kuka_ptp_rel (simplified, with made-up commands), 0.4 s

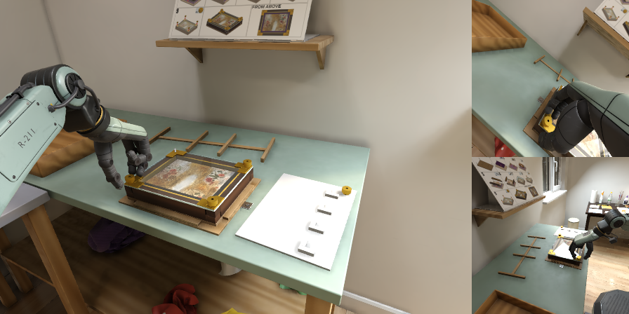R joints -50 -7 113 -12 -71 18, 384 334 75, 1 -1 -100, 84 54 0, 40, tips 20 26 149, 31 85 150, 8 85 150, -13 49 80. Torso joints 740. Base. Camera 242 -281 411, 53 71 -46, 79 -61 -3

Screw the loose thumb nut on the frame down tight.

PTP_REL {A1 9.34, A2 1.32, A3 -1.19, A4 21.23, A5 -0.73, A6 -34.11}
GRIP(28.8)
SET_thumb({thumb_x 0.1, thumb_y 2.1, thumb_z 0.1})
SET_index({index_x 0.0, index_y -2.4, index_z -1.0})
SET_middle({middle_x 0.0, middle_y -1.9, middle_z -1.0})
